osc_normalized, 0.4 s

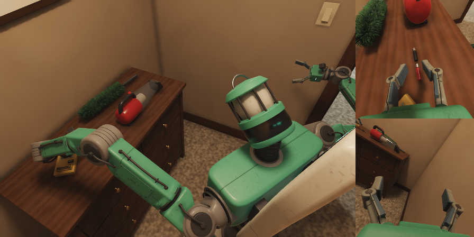R 372 -625 156, 83 55 -11, 56 -78 29, 116. L 630 483 62, 36 -67 -65, -88 -48 0, 35. Base. Camera -162 432 887, 60 -34 -73, -54 -84 -4

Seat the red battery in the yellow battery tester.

[0.000, 0.000, 0.000, 0.000, 0.000, 0.000, -1.00, 0.004, 0.000, -0.005, 0.000, 0.007, -0.003, 0.40, 0.000, 0.000, 0.000]
